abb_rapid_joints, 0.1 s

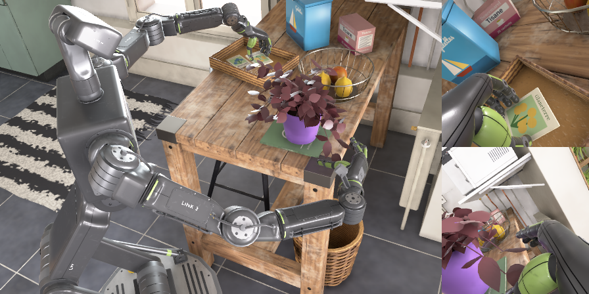R joints 54 27 -36 39 132 -62 -22, 650 -161 74, -12 96 -23, 96 17 21, 96, tips 15 -12 123, 21 107 124, 4 107 125, -13 107 122, -28 104 102. L joints 89 55 -88 62 76 -56 21, 637 457 80, -1 1 -100, -99 -17 1, 52, tips 15 -14 124, 20 -80 125, 4 -83 125, -12 -76 122, -27 -79 110. Torso joints 409. Camera 140 -993 949, 15 74 -66, 95 -28 -10
T_ROB_R: MoveAbsJ [54.2,26.7,-35.6,39.3,132.2,-62.1,-21.6], vmax, fine, tool0;
T_ROB_R: g_MoveTo 96.0;
T_ROB_R: Set_thumb [15.0,-12.4,122.9];
T_ROB_R: Set_index [20.8,106.8,123.8];
T_ROB_R: Set_middle [3.8,106.9,125.1];
T_ROB_R: Set_ring [-12.5,106.7,121.6];
T_ROB_R: Set_little [-28.1,104.4,102.2];
T_ROB_L: MoveAbsJ [88.7,55.1,-88.0,62.3,75.9,-56.0,20.7], vmax, fine, tool0;
T_ROB_L: g_MoveTo 52.4;
T_ROB_L: Set_thumb [15.0,-14.3,124.1];
T_ROB_L: Set_index [20.5,-80.4,125.2];
T_ROB_L: Set_middle [3.8,-82.9,125.4];
T_ROB_L: Set_ring [-12.4,-76.3,121.6];
T_ROB_L: Set_little [-27.5,-78.9,109.5];
Set_torso [408.9];

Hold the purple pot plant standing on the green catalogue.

T_ROB_R: MoveAbsJ [53.8,26.1,-36.3,41.2,131.9,-60.1,-20.8], vmax, fine, tool0;
T_ROB_R: Set_thumb [14.9,-12.0,123.1];
T_ROB_R: Set_index [21.1,105.6,124.3];
T_ROB_R: Set_middle [3.9,106.3,125.3];
T_ROB_L: MoveAbsJ [85.9,53.0,-88.9,58.2,74.3,-52.9,23.8], vmax, fine, tool0;
T_ROB_L: g_MoveTo 37.9;
T_ROB_L: Set_thumb [15.0,-19.9,123.6];
T_ROB_L: Set_index [20.4,-80.2,124.7];
T_ROB_L: Set_middle [3.9,-80.1,124.8];
T_ROB_L: Set_ring [-12.5,-76.8,121.6];
T_ROB_L: Set_little [-27.4,-79.5,109.6];
